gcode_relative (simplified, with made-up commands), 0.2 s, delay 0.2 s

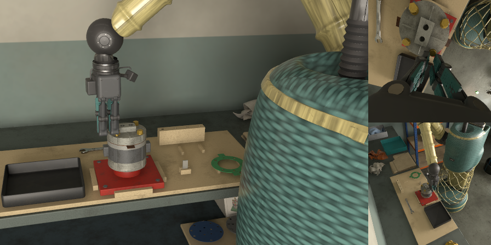R 636 60 185, 0 0 -100, -92 39 0, 12. Base. Camera -247 658 642, 66 -65 -38, -69 -72 3

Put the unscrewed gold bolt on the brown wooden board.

G91 G1 X-7.9 Y-2.6 Z0.0 A0.1 B-0.3 C24.6 S7.3
